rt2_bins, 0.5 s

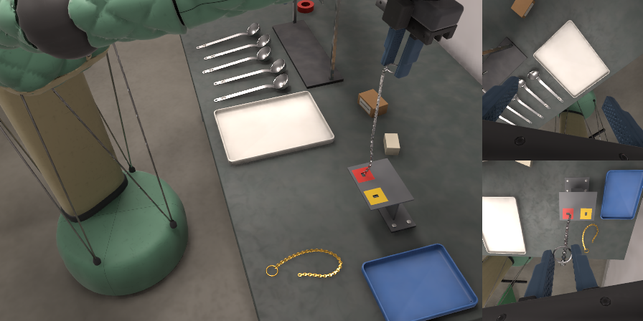R 952 163 377, -11 -4 -99, 92 -39 -9, 23. L 677 298 377, 0 0 -100, 0 -100 0, 110. Camera 1171 -408 790, -49 48 -73, 75 65 -7

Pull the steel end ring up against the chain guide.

0 127 127 120 128 128 128 209 128 128 128 128 128 128 0
